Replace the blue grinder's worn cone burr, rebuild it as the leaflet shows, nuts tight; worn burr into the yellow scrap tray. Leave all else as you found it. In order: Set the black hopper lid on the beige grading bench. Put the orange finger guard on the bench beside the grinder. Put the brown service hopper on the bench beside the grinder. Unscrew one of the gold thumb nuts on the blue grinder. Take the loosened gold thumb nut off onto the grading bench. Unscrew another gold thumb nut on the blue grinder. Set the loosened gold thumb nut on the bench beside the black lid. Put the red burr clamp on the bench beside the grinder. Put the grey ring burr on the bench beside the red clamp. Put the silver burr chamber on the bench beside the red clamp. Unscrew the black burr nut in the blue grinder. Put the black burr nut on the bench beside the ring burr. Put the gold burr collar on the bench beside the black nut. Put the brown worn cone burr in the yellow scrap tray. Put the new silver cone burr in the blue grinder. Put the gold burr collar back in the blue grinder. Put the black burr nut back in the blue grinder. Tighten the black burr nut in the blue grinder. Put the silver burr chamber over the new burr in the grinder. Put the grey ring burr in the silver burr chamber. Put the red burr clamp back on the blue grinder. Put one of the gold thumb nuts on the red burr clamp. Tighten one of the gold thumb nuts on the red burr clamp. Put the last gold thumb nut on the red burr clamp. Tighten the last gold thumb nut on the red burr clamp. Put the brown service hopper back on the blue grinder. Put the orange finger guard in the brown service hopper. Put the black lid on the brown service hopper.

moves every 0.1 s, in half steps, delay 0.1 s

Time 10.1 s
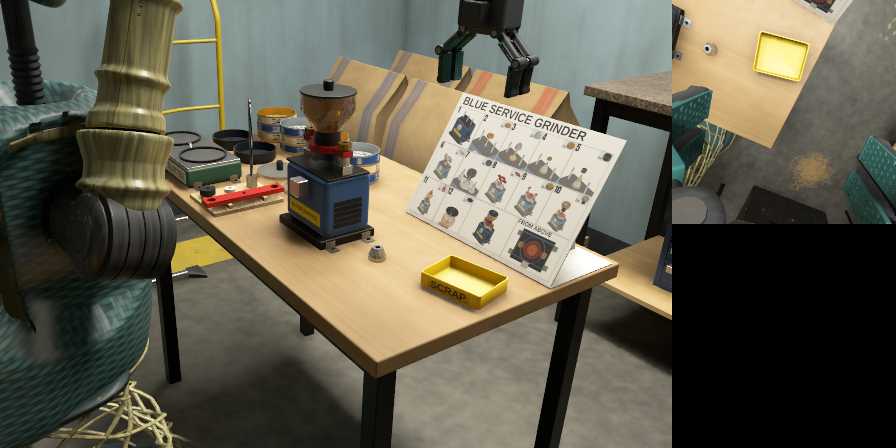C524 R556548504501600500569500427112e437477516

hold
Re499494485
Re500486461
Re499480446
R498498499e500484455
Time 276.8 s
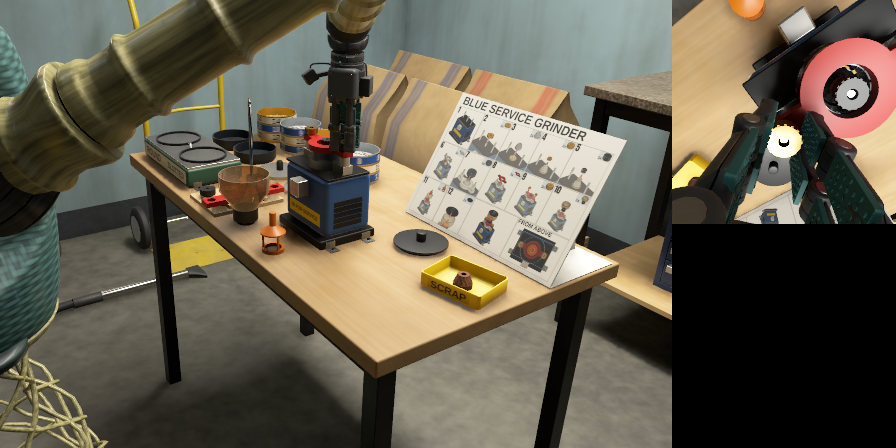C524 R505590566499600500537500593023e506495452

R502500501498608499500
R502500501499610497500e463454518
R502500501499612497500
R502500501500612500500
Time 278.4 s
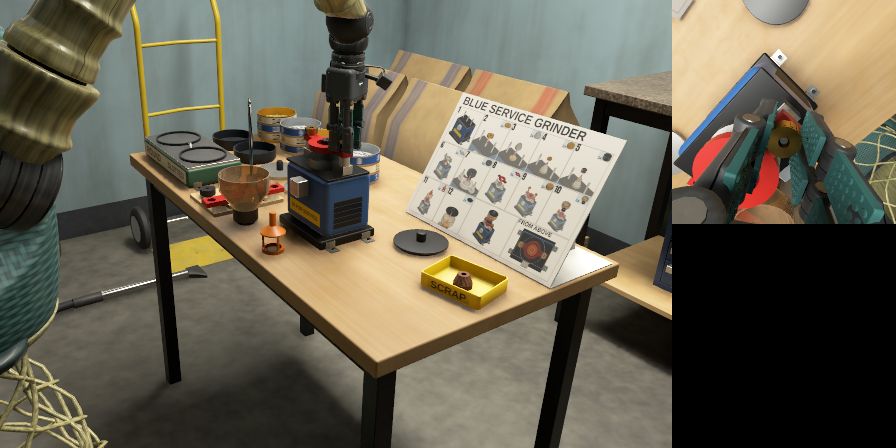C524 R506590566499600501444500417023e461458483

R502502501498612499500e422490567
R502502501497612497500
R502504501497612497500e422502571
R502504501497612497500
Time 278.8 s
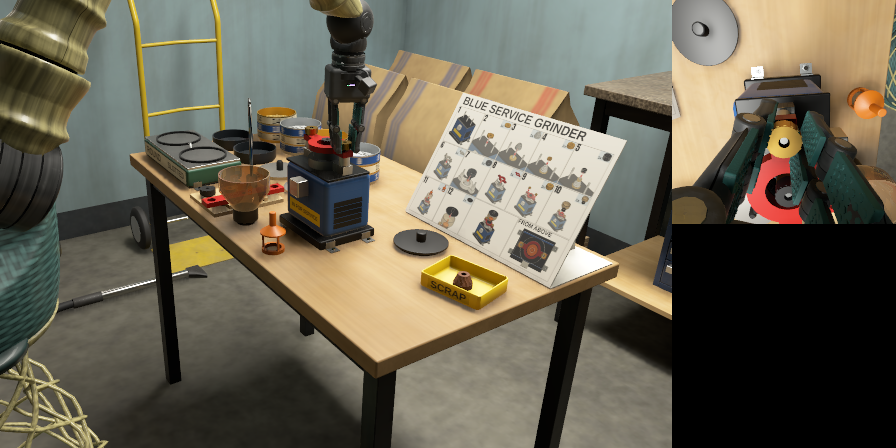C524 R506590566499600500401500487023e444456497

R504504501498604499500
R504504501498586499500
R504504501499556497500e463512535
R504504501499524497500
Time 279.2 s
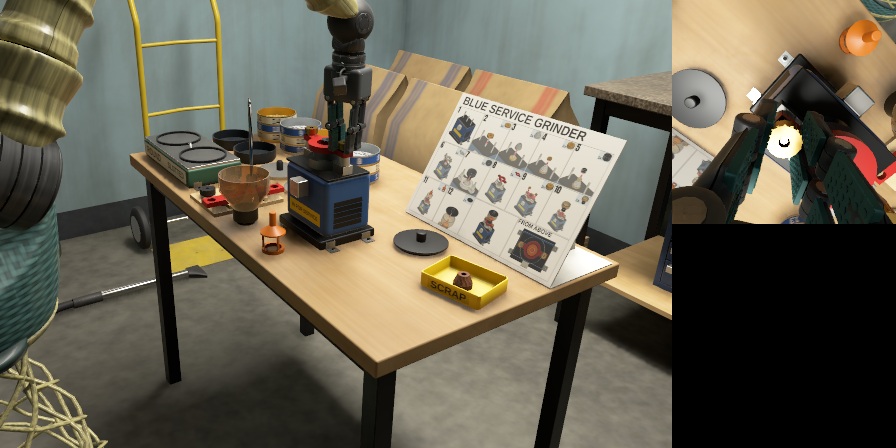C524 R506590566499600500416499554023e431458510

R504504501499490497510
R504504501501458498500
R502504501500428500500
R499502497500402500500e562488444
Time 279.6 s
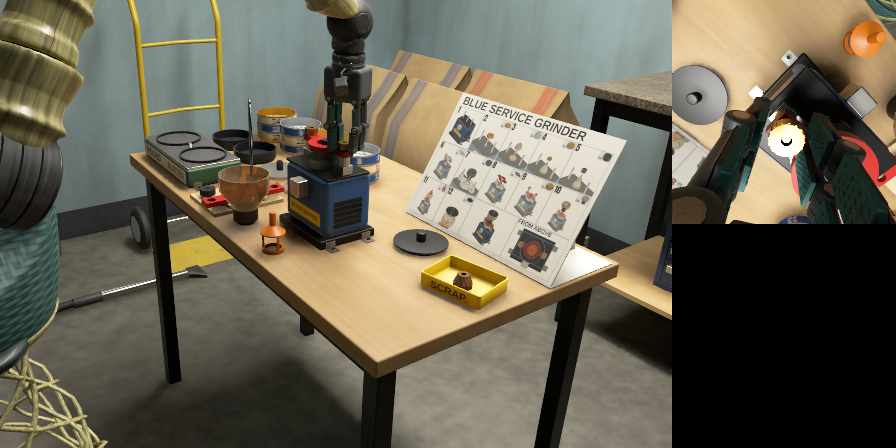C524 R506590567500600500409500541033e431458509

R499500497500388500500
R498500499500386500500e577496433
R499500502500388500500
R498500499501386503500
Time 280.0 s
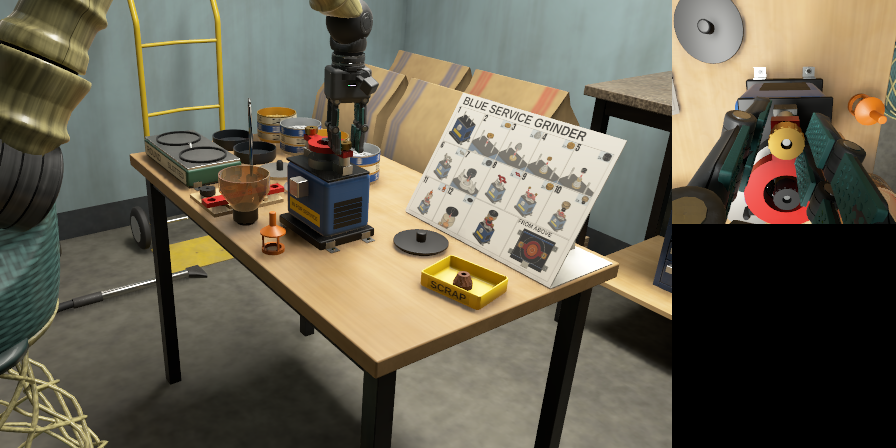C524 R506590567501600500408500462033e445456496

R498498499501386503500e578512433
R500498500500388500500e578518435
R500498500500390500500
R497500501500388500500
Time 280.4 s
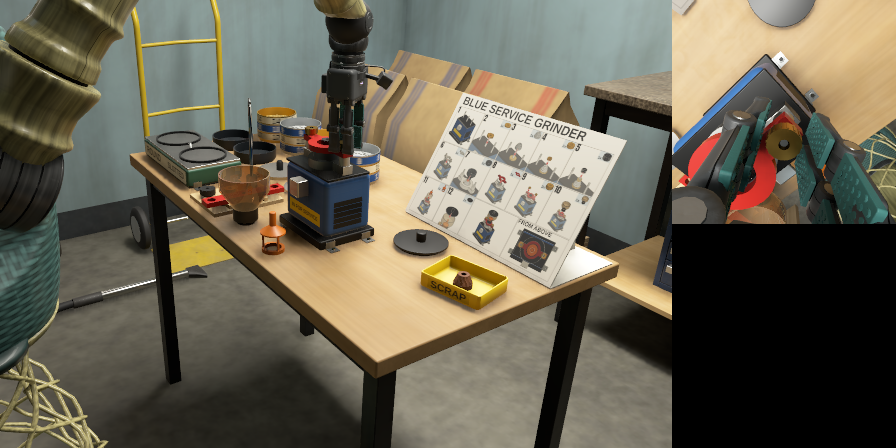C524 R506590566500600500469500405033e461459482

R500500500502388501500e574534445
R500498500499386502500
R500500500499388502500e572544450
R499500502500388500500
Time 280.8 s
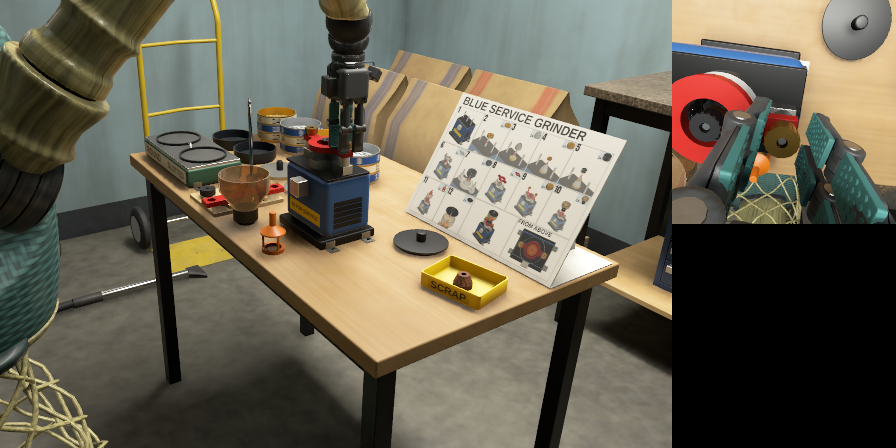C524 R506590566500600500551500414033e477466471

R497500501500386500500e564550456
R498498499500388500500
R500500500499390502500
R499500502499388502500e551552468
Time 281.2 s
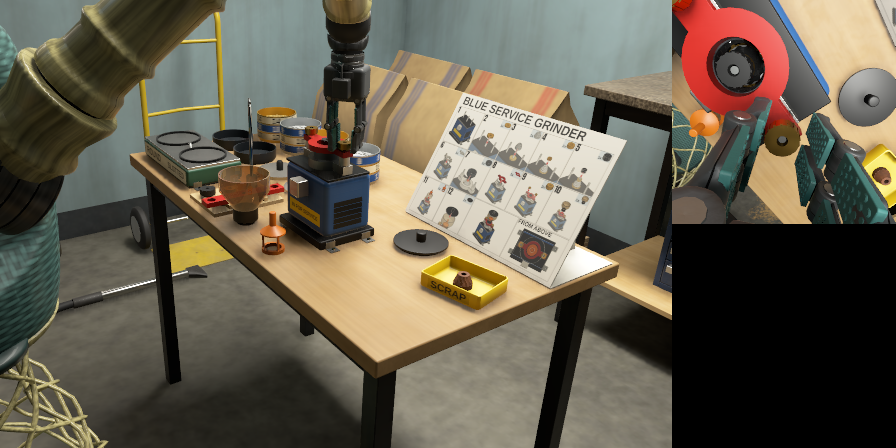C524 R506590566500600500598500482033e490476461

R497500501502388501500
R499500497500388500500e542550473
R498498499500388500500
R499500502500390500500
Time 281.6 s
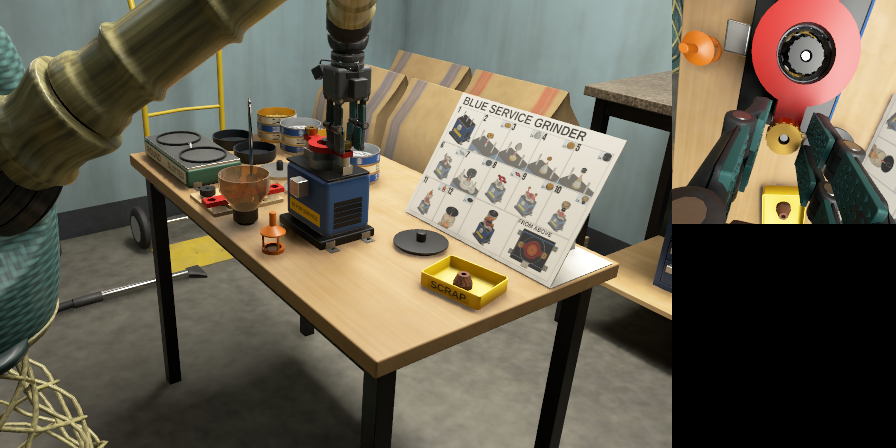C524 R506590566500600500579500562033e500487455

R499500502500392500500e531544486
R498500499499394502500
R500500500499392502500e526542488
R499500502500392500500
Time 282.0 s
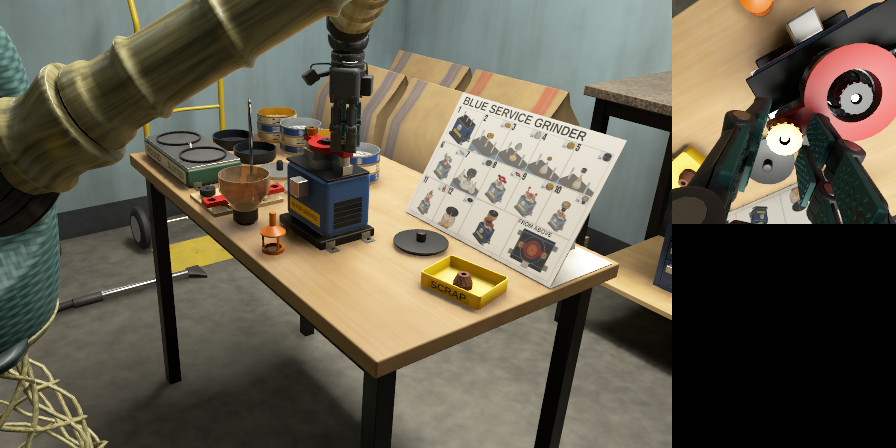C524 R506590566500600500509500600033e507496452

R498500499500394500500e521536491
R498498499500392500500
R498500499500392500500e520536493
R499500502500392500500
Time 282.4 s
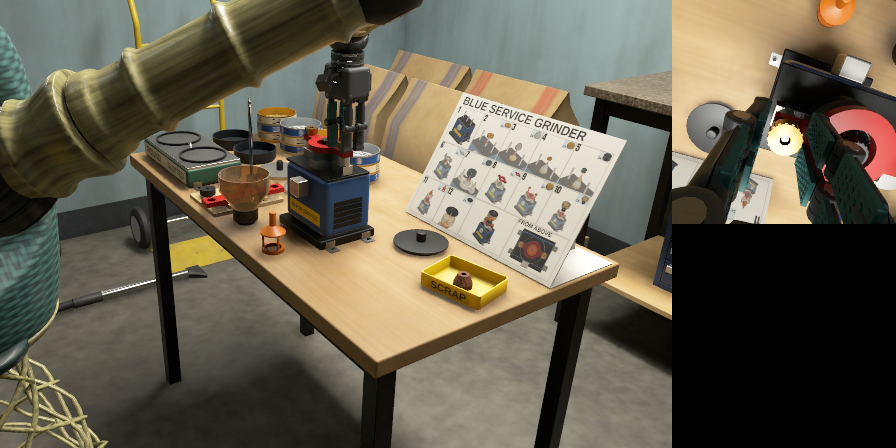C524 R506590566500600500434500575033e511504450

R499500502500394500500e515532495
R498500499500410500500
R498500499500430500500
R500500500500458500500
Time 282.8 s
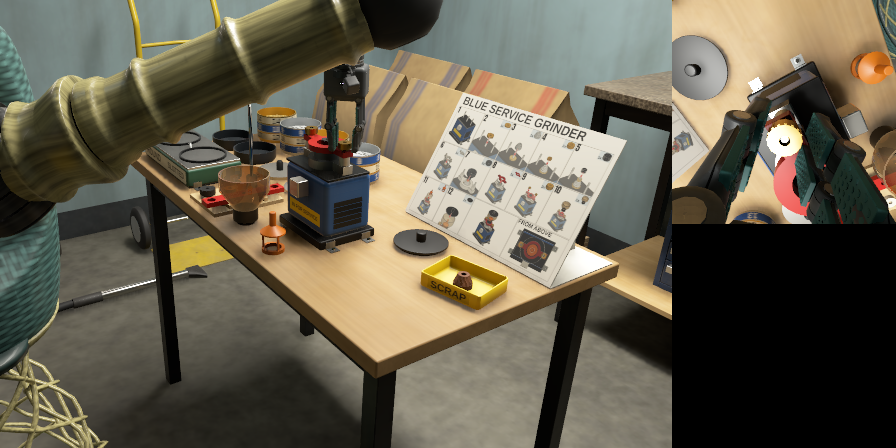C524 R506590566500600500401500512033e515510448

hold
hold
hold
R497498501500506500478e502504501
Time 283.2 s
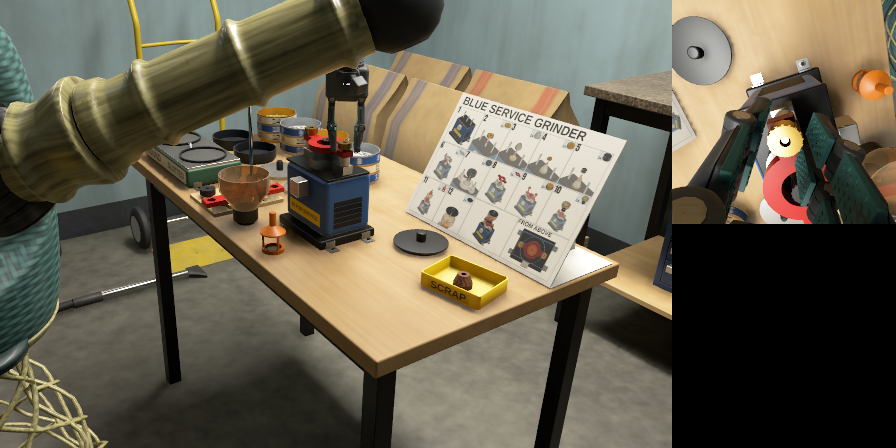C524 R506590566500600500400500500033e515511448

R497498501500516500500e502502501
R500500500500538500500
R500500500500560500500
R500500500500580500500e490478505
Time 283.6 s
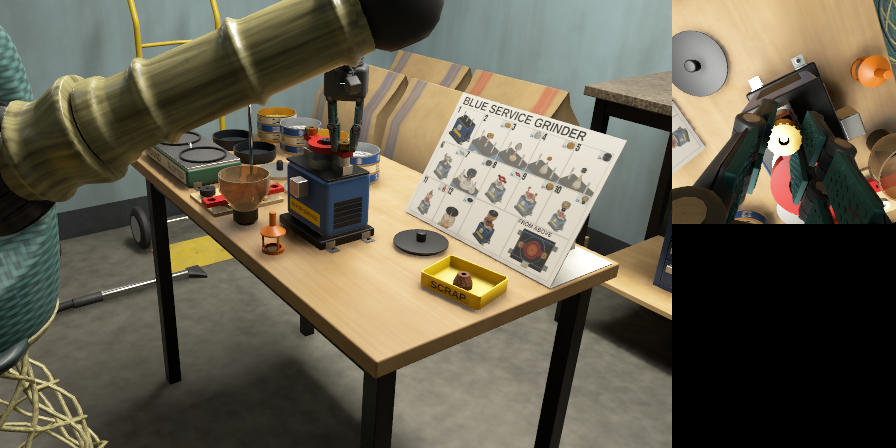C524 R505590566500600500402500520023e515511448

R500500500500596500500
R500500500500604500500e485472505
R500500500500608500500
R500500500500608500500e482468508
